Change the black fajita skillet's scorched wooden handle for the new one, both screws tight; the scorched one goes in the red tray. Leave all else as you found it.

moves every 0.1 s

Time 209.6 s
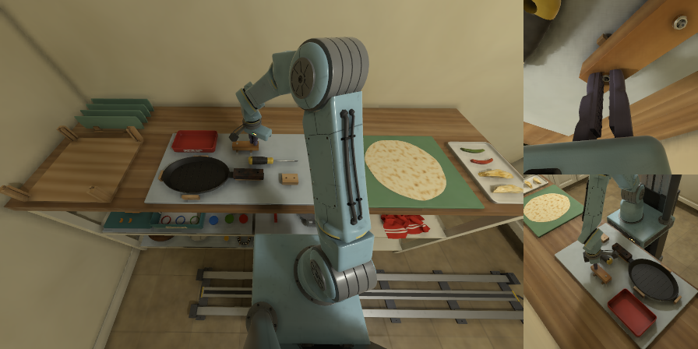C556 R491636382500600500416500554008e525538325

R500499500500500500510
R500499500500500500509
hold
hold
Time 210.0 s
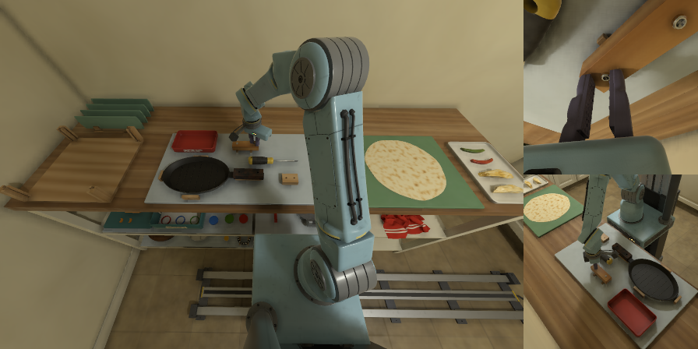C556 R491636382500600500416500554017e525538325

R500498500500500500529
R499487498500497500500
R498478495500493500500
R498482487500482500500
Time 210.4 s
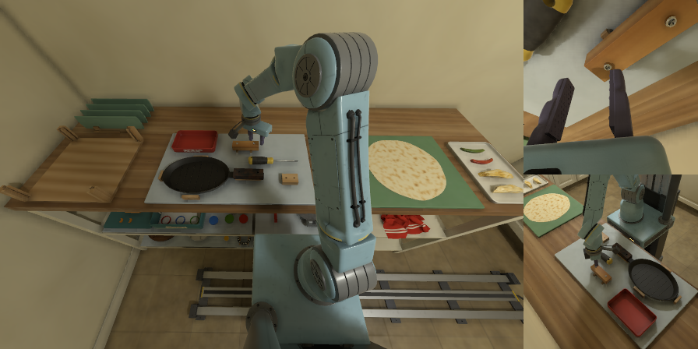C556 R490630380500600500411500546045e526536322

R498493479500471500500
R498499475500466500500
R499500473500465500500
R498501474500465500500
